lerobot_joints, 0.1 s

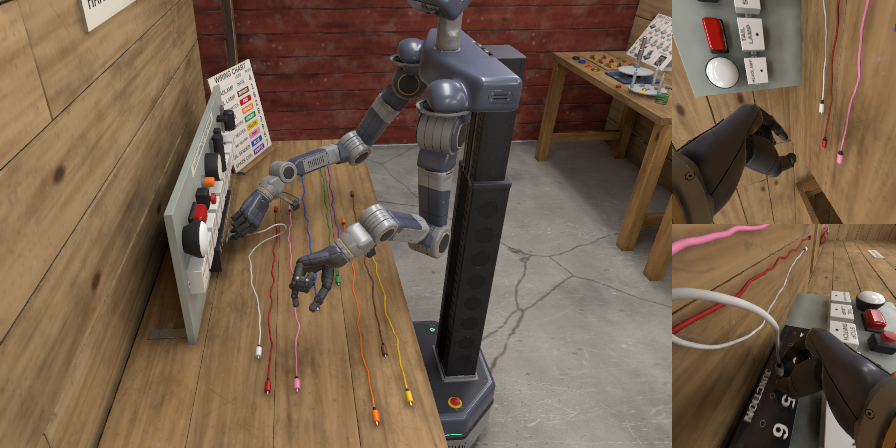R joints 14 37 -57 66 46 -29 -84, 628 40 877, 78 3 -62, -3 100 0, 8, tips 16 31 124, 16 64 126, 7 43 70, -10 42 62, -21 38 57. L joints 55 5 -7 114 27 -66 -89, 421 491 973, 33 69 -65, -90 43 0, 13, tips 15 -27 124, 15 -66 125, 6 -44 74, -10 -40 66, -21 -39 60. Torso joints 635. Base. Camera 408 1407 1733, -5 -85 -52, -100 6 0
{"right_j1.pos": 13.6, "right_j2.pos": 36.6, "right_j3.pos": -57.0, "right_j4.pos": 66.4, "right_j5.pos": 46.3, "right_j6.pos": -29.5, "right_j7.pos": -83.5, "right_grip.pos": 8, "right_thumb_x.pos": 15.7, "right_thumb_y.pos": 30.7, "right_thumb_z.pos": 124.4, "right_index_x.pos": 15.7, "right_index_y.pos": 63.6, "right_index_z.pos": 125.7, "right_middle_x.pos": 6.6, "right_middle_y.pos": 43.2, "right_middle_z.pos": 69.8, "right_ring_x.pos": -10.0, "right_ring_y.pos": 41.6, "right_ring_z.pos": 62.3, "right_little_x.pos": -21.1, "right_little_y.pos": 38.3, "right_little_z.pos": 57.2, "left_j1.pos": 55.0, "left_j2.pos": 5.5, "left_j3.pos": -6.7, "left_j4.pos": 113.9, "left_j5.pos": 26.8, "left_j6.pos": -65.8, "left_j7.pos": -89.3, "left_grip.pos": 13, "left_thumb_x.pos": 15.0, "left_thumb_y.pos": -27.2, "left_thumb_z.pos": 124.4, "left_index_x.pos": 15.1, "left_index_y.pos": -66.0, "left_index_z.pos": 125.2, "left_middle_x.pos": 6.2, "left_middle_y.pos": -43.8, "left_middle_z.pos": 74.2, "left_ring_x.pos": -9.9, "left_ring_y.pos": -40.5, "left_ring_z.pos": 65.8, "left_little_x.pos": -21.3, "left_little_y.pos": -39.0, "left_little_z.pos": 59.7, "t1.pos": 634.7, "forward.pos": 0.0, "left.pos": 0.0, "turn_left.pos": 0.0}

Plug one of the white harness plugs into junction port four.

{"right_j1.pos": 12.8, "right_j2.pos": 36.4, "right_j3.pos": -56.1, "right_j4.pos": 66.4, "right_j5.pos": 44.2, "right_j6.pos": -30.0, "right_j7.pos": -81.0, "right_grip.pos": 9, "right_thumb_x.pos": 15.4, "right_thumb_y.pos": 30.5, "right_thumb_z.pos": 124.4, "right_index_x.pos": 14.8, "right_index_y.pos": 63.6, "right_index_z.pos": 125.7, "right_middle_x.pos": 6.6, "right_middle_y.pos": 44.0, "right_middle_z.pos": 73.6, "right_ring_x.pos": -10.0, "right_ring_y.pos": 41.2, "right_ring_z.pos": 63.5, "right_little_x.pos": -20.6, "right_little_y.pos": 38.1, "right_little_z.pos": 57.7, "left_j1.pos": 55.0, "left_j2.pos": 5.5, "left_j3.pos": -6.7, "left_j4.pos": 113.9, "left_j5.pos": 26.9, "left_j6.pos": -65.8, "left_j7.pos": -89.3, "left_grip.pos": 13, "left_thumb_x.pos": 14.8, "left_thumb_y.pos": -26.8, "left_thumb_z.pos": 124.1, "left_index_x.pos": 14.4, "left_index_y.pos": -66.3, "left_index_z.pos": 125.0, "left_middle_x.pos": 6.1, "left_middle_y.pos": -43.5, "left_middle_z.pos": 74.8, "left_ring_x.pos": -9.9, "left_ring_y.pos": -40.5, "left_ring_z.pos": 65.9, "left_little_x.pos": -21.1, "left_little_y.pos": -39.0, "left_little_z.pos": 59.8, "t1.pos": 634.7, "forward.pos": 0.0, "left.pos": 0.0, "turn_left.pos": 0.0}
